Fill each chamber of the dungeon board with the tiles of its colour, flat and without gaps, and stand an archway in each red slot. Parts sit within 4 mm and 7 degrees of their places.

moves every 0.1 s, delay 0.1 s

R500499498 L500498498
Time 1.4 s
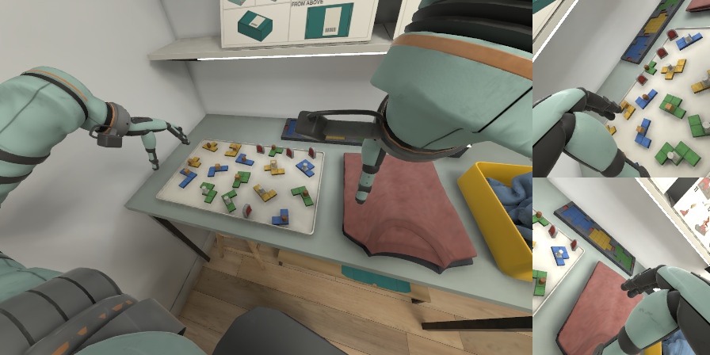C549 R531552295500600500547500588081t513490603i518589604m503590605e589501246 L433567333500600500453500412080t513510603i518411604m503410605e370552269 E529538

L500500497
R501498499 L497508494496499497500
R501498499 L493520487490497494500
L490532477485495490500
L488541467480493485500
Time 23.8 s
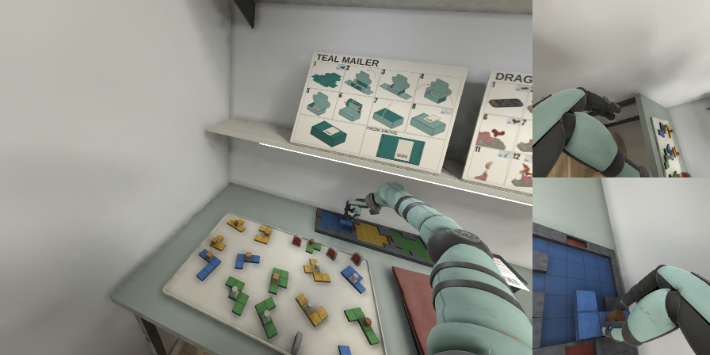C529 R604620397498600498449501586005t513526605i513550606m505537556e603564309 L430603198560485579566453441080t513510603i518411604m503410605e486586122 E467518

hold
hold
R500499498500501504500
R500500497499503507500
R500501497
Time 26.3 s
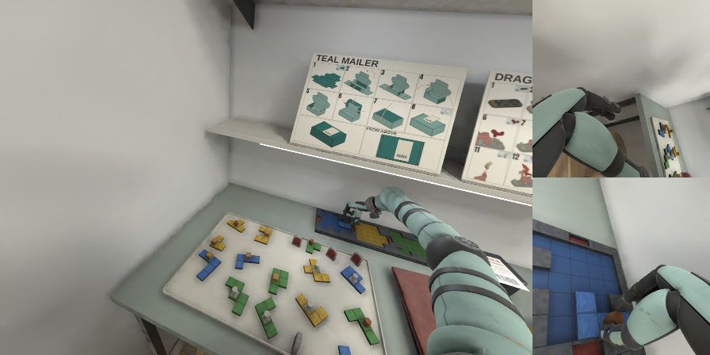C529 R604623396494600500449497586012t513521605i513556606m505537556e604568308 L429603198560485579566453441080t513510603i518411604m503410605e485586122 E467518

R494478496500501500500t500499500i500502500m500501503
R487475492500502500500m500499504
R475482486500504500500m500500502
R462491480500506500500m500500502e512457483
R450496474500508500500m500500502
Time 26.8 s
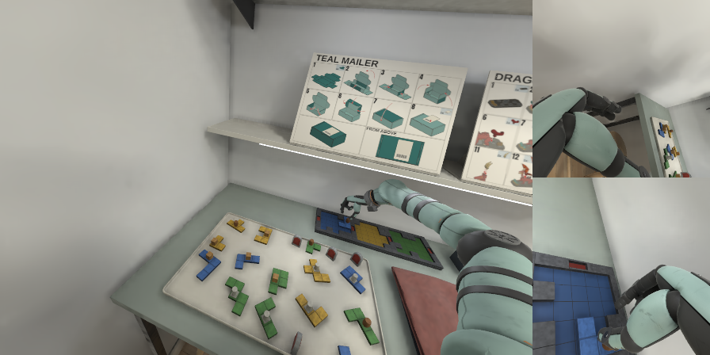C529 R595614392495600500454497589017t513519605i513560606m506537561e609558303 L429603198560485579566453441080t513510603i518411604m503410605e485586122 E467518

R443499470500509500500m500500501
R440500468499509500500
R440499468499508500500
R440498469499508500500
R440498470500509500500
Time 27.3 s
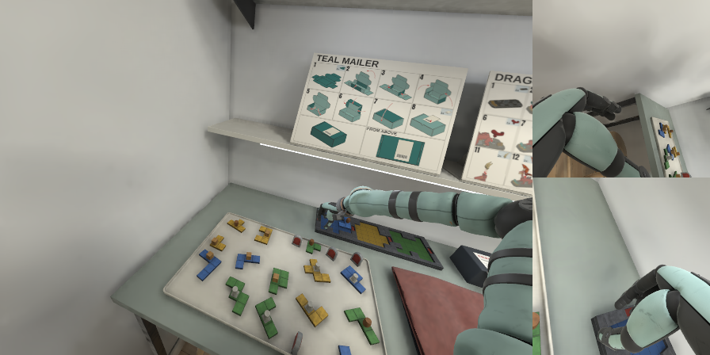C529 R564614376497600500469499595017t513519605i513560606m506537562e609536299 L430603198560485579566453441080t513510603i518411604m503410605e486586122 E467518

R441498471500510500500
R442497471500510500500
R442497471500510500500
R442498470500510499500
R441499470499509499500
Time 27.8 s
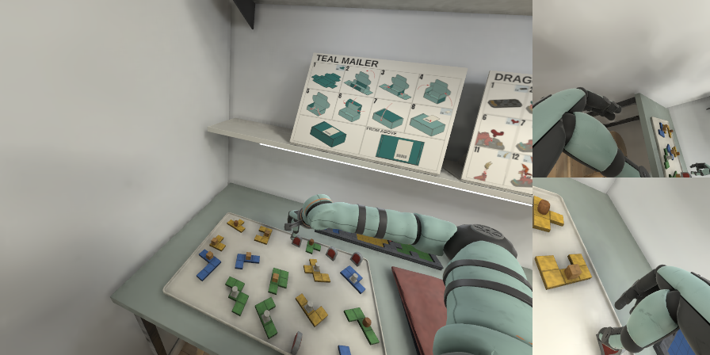C529 R531614360498600500487499599017t513519605i513560606m506537562e606558307 L430603198560485579566453441080t513510603i518411604m503410605e486586122 E467518

R443501471499509499500
R448507473500508499500
R456512476501507499500
R470512483500505499500
R483509490500503500500
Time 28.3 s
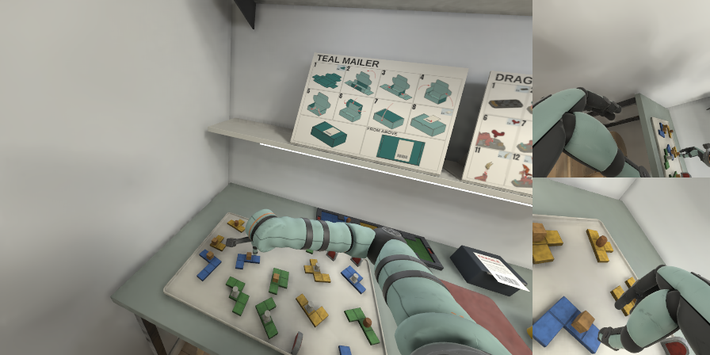C529 R503618345500600500502500600017t513519605i513560606m506537562e580578321 L430603198560485579565453441080t513510603i518411604m503410605e486586122 E467518

R493504495
hold
hold
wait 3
R501499500
hold
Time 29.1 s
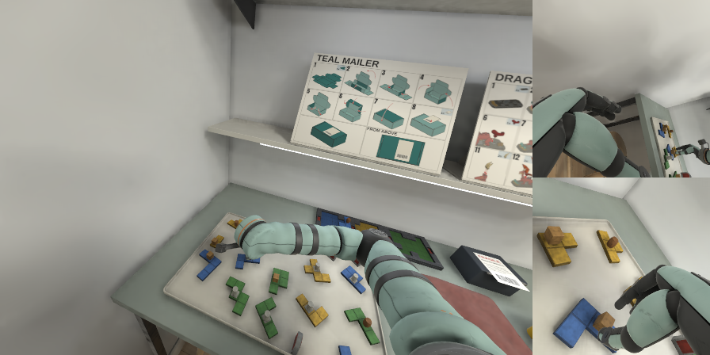C529 R500620344500600500504500600017t513519605i513560606m506537562e574582322 L430603198560485579565453441080t513510603i518411604m503410605e486586122 E467518

R501499499
R501499499
hold
hold
R500504499t500506500i500494500
R501509499500499500500
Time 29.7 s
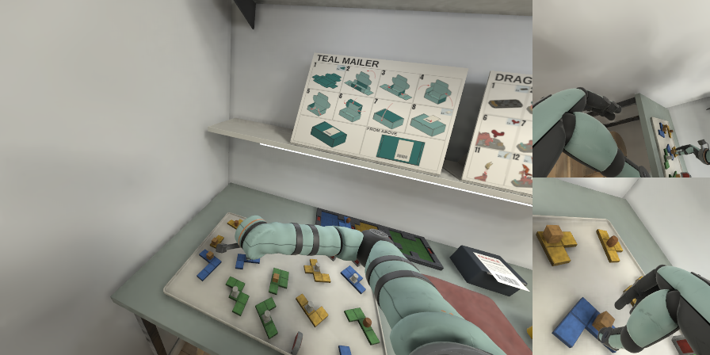C529 R500621344500600500504500600016t513519605i513559606m506537562e574582322 L430603198560485579565453441080t513510603i518411604m503410605e486586122 E467518

R501509499i500493500
R500508499t500505500i501493500
Rt500505500i501493500
Rt500501500i501496500
Rt501504499i501494498
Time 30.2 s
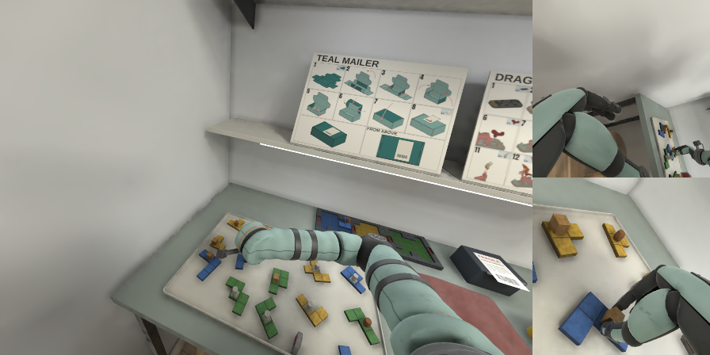C529 R500625344500600500503500600006t513526605i513551607m506537562e575584321 L430603198560485579566453441080t513510603i518411604m503410605e486586122 E467518

Rt501508497i501490496m500500498
Rt501512496i501488495m500500497
R501498500i502490496
R503492501t501513496i502489496m500500497
R507484502
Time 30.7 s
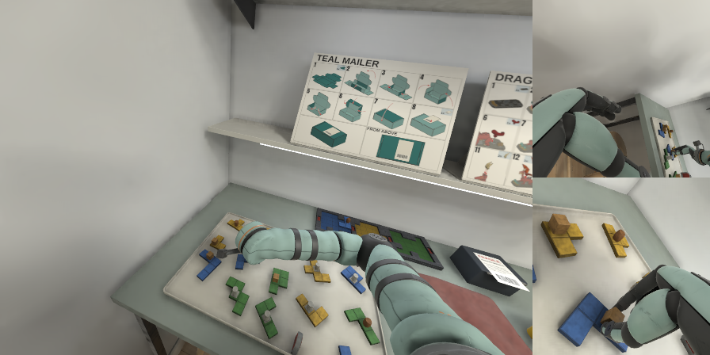C529 R501625344500600500503500600005t513526604i513550605m506537559e575584321 L430603198560485579565453441080t513510603i518411604m503410605e486586122 E467518

R517474506499502500500t501512497m500500497
R529467512499503500500
R542470518500503500500
R551478522500504499500m500500498
R554488523500505499500
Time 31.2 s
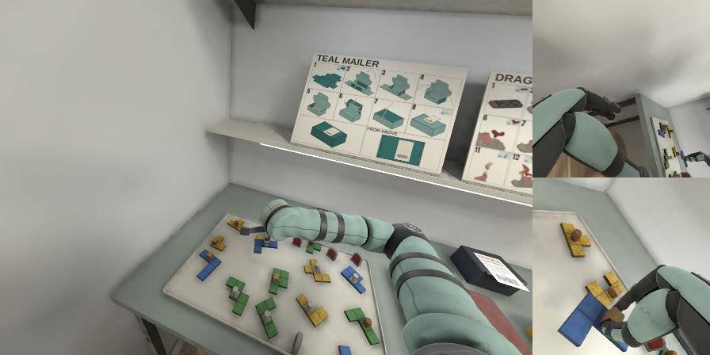C529 R516611351500600500507500600005t513526605i513550605m506537556e587572320 L430603198560485578565453441080t513510603i518411604m503410605e486586122 E467518

R555495524500505500500
R555498524500504500500m500500498
R555498524500505500500
R555498524500505500500
R555498524500504499500
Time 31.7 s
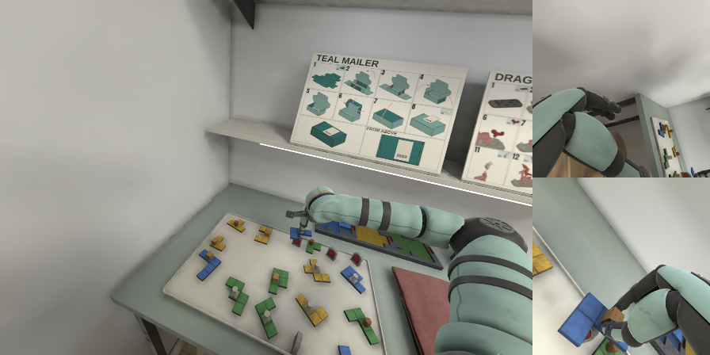C529 R547610365499600499516501599005t513526605i513550605m506537553e606553306 L430603198560485578566453441080t513510603i518411604m503410605e486586122 E467518

R554498524500505500500
R554498524500505500500
R555502523500505500500
R554508523500505500500
R549516521500504500500
